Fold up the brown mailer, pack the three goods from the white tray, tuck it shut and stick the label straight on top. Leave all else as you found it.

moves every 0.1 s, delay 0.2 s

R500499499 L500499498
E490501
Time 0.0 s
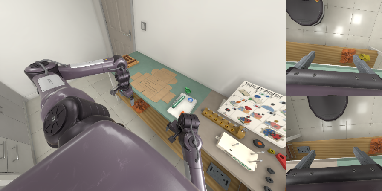C550 R550651295500600500430500571110e547625209 L472640356500600500430500571110e409558322 E546550

E466504
R500500498 E433507
E402510
E382512
E378512
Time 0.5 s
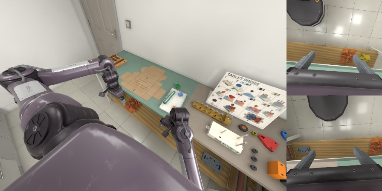C551 R534651305500600500415500553110e551624220 L443639346500600500415500552110e390557298 E532551

E392511
E420508
hold
hold
hold
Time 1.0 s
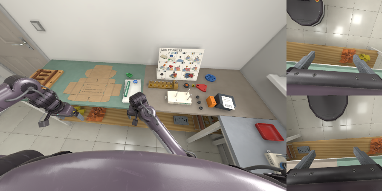C554 R492650311500600500400500502110e550623248 L393638301500600500400500502110e372556233 E501554

hold
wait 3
B500501500
B502504500
B504509500
B506514500
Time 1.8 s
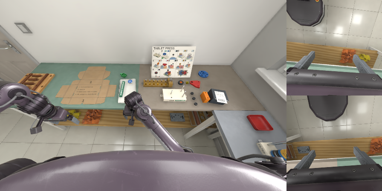C554 R490650311500600500400500500110e548623249 L391638299500600500400500500110e371556230 E500554

B508520500
B510525501
B512530501
L500499499 B514534500
B516538500
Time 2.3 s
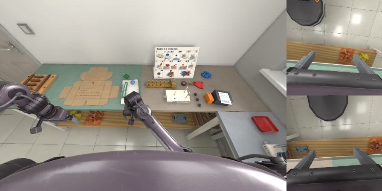C554 R489650311500600500400500500110e546623250 L391638299500600500400500500110e369556231 E500554

B517541500
B518545501
B519548501
B521551501
B522553500
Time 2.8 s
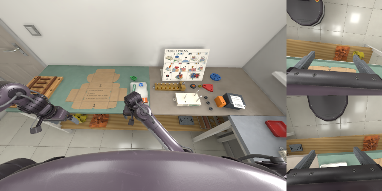C554 R489650311500600500400500500110e546623250 L391638299500600500400500500110e368556231 E500554

B522554500
B523555501
B523556501
B523557501
B523556500
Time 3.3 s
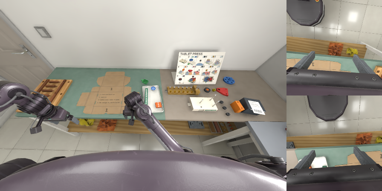C554 R490650311500600500400500500110e549623249 L391638299500600500400500500110e372556230 E500554

B523556500
B522554501
B522553501
B521550501
B520548500
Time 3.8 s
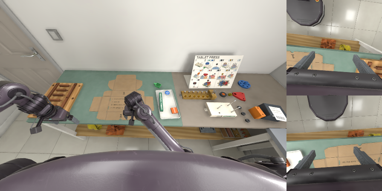C554 R490650311500600500400500500110e549623248 L391638299500600500400500500110e372556230 E500554

B518544500
B516541500
B515537501
B514533501
B512529501
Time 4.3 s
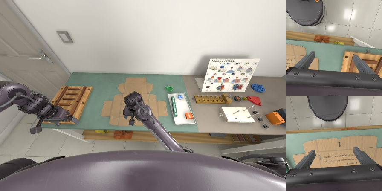C554 R490650311500600500400500500110e548623249 L391638298500600500400500500110e370556231 E500554

B510524500
B508519500
B506514500
B503509500
hold
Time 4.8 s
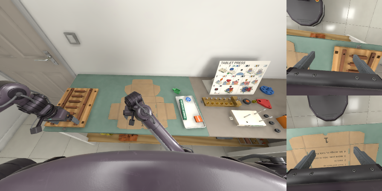C554 R491650311500600500400500500110e550623248 L392638299500600500400500500110e373556230 E500554

hold
hold
hold
hold
hold
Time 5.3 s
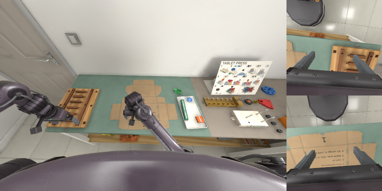C554 R490650311500600500400500500110e549623249 L391638299500600500400500500110e372556230 E500554

R500499499
hold
hold
hold
hold
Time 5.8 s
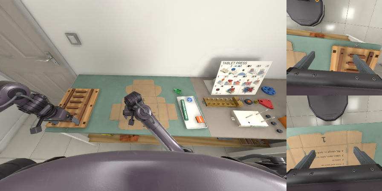C554 R490650311500600500400500500110e549623249 L391638299500600500400500500110e372556230 E500554

hold
L502499499
L504500500500501500500
L505500501501502499500
L506500501501502499500
L507500502501502499500e500501503
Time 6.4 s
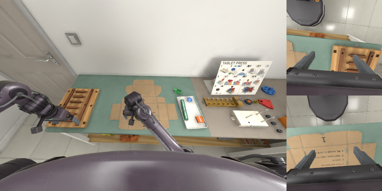C554 R490650311500600500400500500110e549623249 L392638299501600500400501501110e372556231 E500554

L508500503501503499500e500502504
L509500503501504499500e500501505
L510501504501504499500e500501505
L512501504501505498500e500502505
L512500504502505498500e500500505
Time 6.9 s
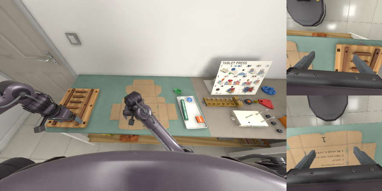C554 R490650311500600500400500500110e549623249 L396639301503600501400503507110e372556232 E500554

L512500504502505498500e500500504
L513500504502506498500e500499506
L514499505502506499500e501500509
L514500504502507499500e500499507
L514499505502507498500e500498506
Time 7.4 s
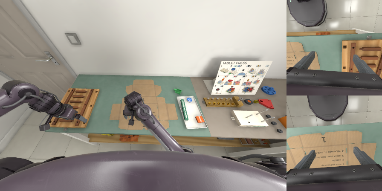C554 R490650311500600500400500500110e549623249 L403640304507600504402506518110e372558235 E500554

L514499504502507498500e500499506
L513498505503507499500e500497506
L512499503502507499500e500496506
L512498503502507499500e500495506
L512498503503507499500e500496504
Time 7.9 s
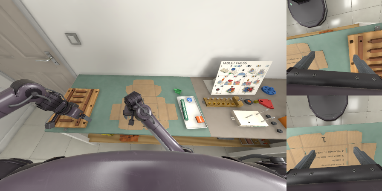C554 R490650311500600500400500500110e549623249 L410640308510599507406507532110e371557238 E500554

L511498502503507499500e501497505
Re499500501 L510498501502507500500e500496504
L509497502502507500500e499495504
L508497501502506499500e500497502
L508497500503506499500e501498501
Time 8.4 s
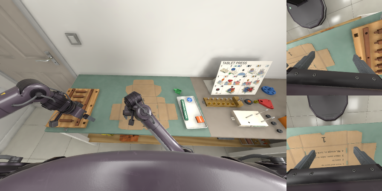C554 R490650311500600500400500500110e549623249 L415639310512599510411507545110e371554241 E500554

L507498498502506500500e499498500
L506498499502506500500e499498500
L506497500503506499500
L506498499502505499500
L505498499502504500500
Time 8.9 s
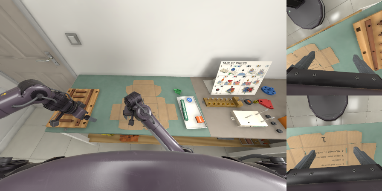C554 R490650311500600500400500500110e549623249 L418639310515598512416506554110e371552241 E500554

Re499501501 L505498498503504499500e500499497
L505498498503505499500
L506497498503505498500
L506497497502504498500
L505498497502503499500
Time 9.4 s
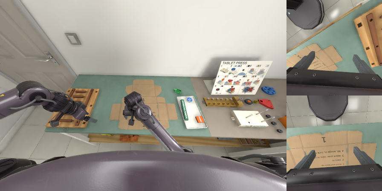C554 R490650311500600500400500500110e549623249 L421638310518597516422504562110e371549239 E500554

Re499500500 L506499498502503499500e500502496
L506499498502503498500e500503497
L507498499503503498500e500502496
L506499497502503498500e499501496
Re498500502 L506499497502503498500e500503497
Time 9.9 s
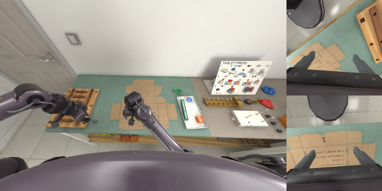C554 R490650311500600500400500500110e549623249 L424637309522596518426504567110e371549236 E500554

L506499498502502498500e500502498
L506498499502502498500e500501499
Re499499501 L506499498e500503499
L506499498501501499500e500502500
L505499499502502499500e500501499
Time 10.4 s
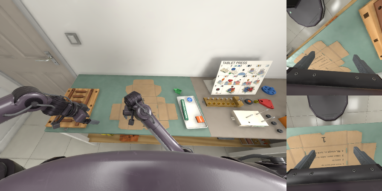C554 R490650311500600500400500500110e549623249 L426637309526595520429505570110e371550234 E500554

L505500498501501499500e500502499
L505498499501501498500e500502499
Re498499502 L504498499e500502499
L503499499
L503499499
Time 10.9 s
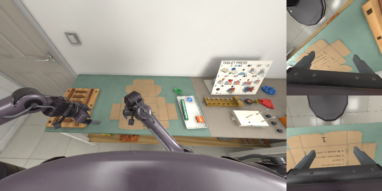C554 R490649311500600500400500500110e549623249 L428636309529593521430505572110e371550234 E500554

hold
hold
L501499499501501500500
hold
R504499499501500500494 L501499499500500500500
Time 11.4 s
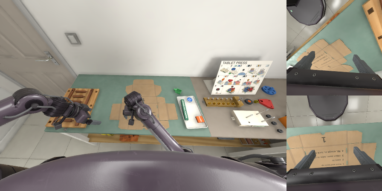C554 R490649311500600500400500500110e549623249 L429637309529593521431505572110e371550234 E500554

R516497499505501501500 L501499499
R530496498510502502500
R543496498514503503500
R550495497517503503500
R553493497518504503500
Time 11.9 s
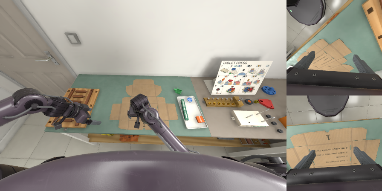C554 R502648311498599514400497503104e563625242 L429637308529593521431505572110e371550233 E500554

R552493498518503503500 L503499499500501501460
R547494501518501501500 L513499501501504503460
R540494505517499498500 L525497503502509505460
R529496510515495494500 L537497503502513507500e502502544
R519499513513492491500 L543498503502514508460e508500554
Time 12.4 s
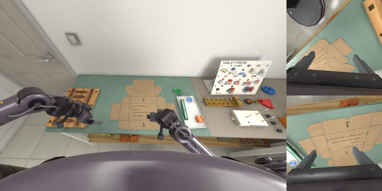C554 R528645312496588546400493504104e598613230 L434636310527594521436501577096e371551240 E500554

R513501513509492490500 L542500502503512507460e511500551
R509501511507493491500 L539503500504511505460e513501545
R504500508507493491500 L536503497504510503460
R502501508506493490500 L531504496504507501460
R501501510506493490500 L527506495503505499460
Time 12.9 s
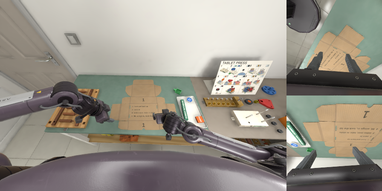C554 R534645318502578562401511489104e617592255 L456637310520596521456490589050e377552266 E500554

R499502510506491490500 L519504496502504499464
R499502513506490488500 L508501498
R498502513506490487500
R497502513507490486500
R497502514507490486500
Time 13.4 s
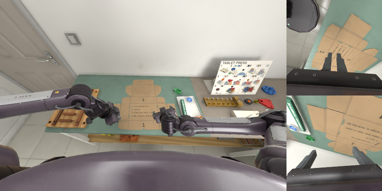C554 R534646326507569572409534476104e614576278 L465639309522595523461487591000e380554273 E500554

R498501515507490486500
R498501514506490487500
R497501515506490487500
R497502515507490486500
R497501515507490486500
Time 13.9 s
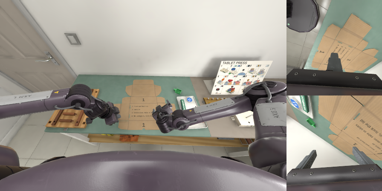C554 R532647335509557582427560466104e600563296 L465639309522595523461487591000e380554272 E500554

R497500514506491487500
R498500511505492489500
R499500507504495493500
R500500502502498497500
hold
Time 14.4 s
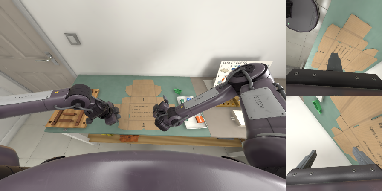C554 R531647342506545589448578464104e587556305 L465639309522595523461487591000e381554272 E500554

R501499499
hold
hold
hold
R501500497 L501499499
hold
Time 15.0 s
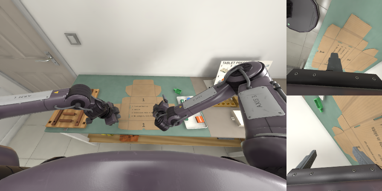C554 R530647343506545589449578464104e586556305 L465639309522595523461487591000e380554272 E500554

hold
hold
R500502499 L501502499
R500508499e501510499 L501508499e501508502
R501516499e503518499 L500516499e501517502
R501520499e503522499 L500520499e501522501
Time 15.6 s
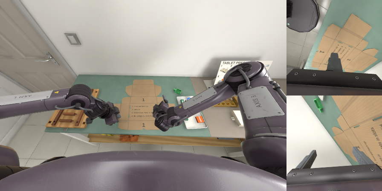C554 R530648342506545589449578464104e586557305 L465640309522595523461487591000e381555273 E500554

R501519499e502521499 L501519499e501521501
R501514499e501516499 L501514499e501516501
R501506499 L501506498
hold
hold
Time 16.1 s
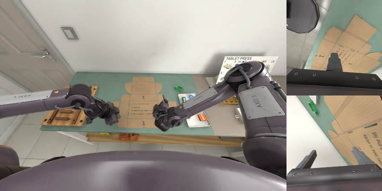C554 R531647342506545589449578464104e587555305 L465639309522595523461487591000e381553272 E500554

hold
hold
R498503501495498499500 L509508496499502503500
R495507503491495499500 L518516492497505505500
R494509505488493499500e523510487 L526523489495507507500
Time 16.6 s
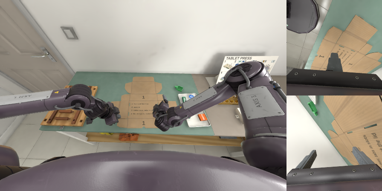C554 R530648343506548588450577461104e589557304 L467641308521595522463487592000e383554276 E500554

R493509506486492498500 L531528486493508508500
R493510506485492498500 L532529485493509509500
R493510506485492498500 L532529485493509509500
R492509505485492498500 L531529485493509508500
R492509505485492497500 L529528486494509508500e554515523
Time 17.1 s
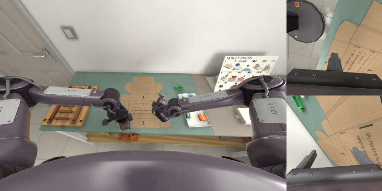C554 R525654346496569572460565435104e600564296 L482656301508599507479495598000e406563298 E500554

R491509505485492497500 L523524489496507507500
R491509504485492498500 L517520493497505504500
R492508504485492498500 L509519497498503502500
R492507505485492497500 L503516500
R491508504485492497500 L500509500500500500500
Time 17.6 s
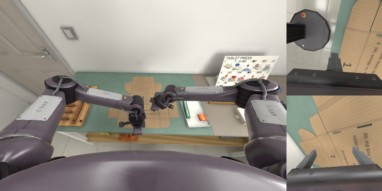C554 R521659349490587548475544414104e595566298 L493669297498600499491501600000e428571305 E500554

R491508504485492498500
R492508504485492498500
R493508504485492497500
R493509504485492497500
R493510504486492498500
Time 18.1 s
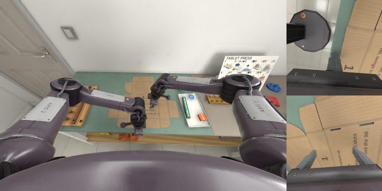C554 R517664352489597522489520403104e586566303 L494672297498600498491501600000e429572305 E500554

R494513502489494499500
R496517500493496499500
R499516499
R500512499
R501511499500500500500
